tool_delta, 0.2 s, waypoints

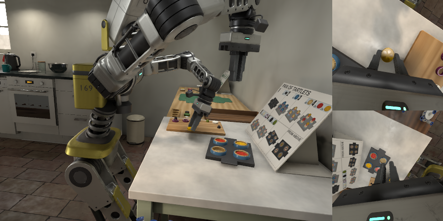R 207 49 623, 0 100 0, -90 0 -44, 12. L 134 303 906, -34 94 -4, -13 0 99, 36. Base. Camera 362, 1 25 97, 100 -5 0

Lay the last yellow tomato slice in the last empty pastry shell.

R500500500500500500500 L480447493505500486499 B500500500
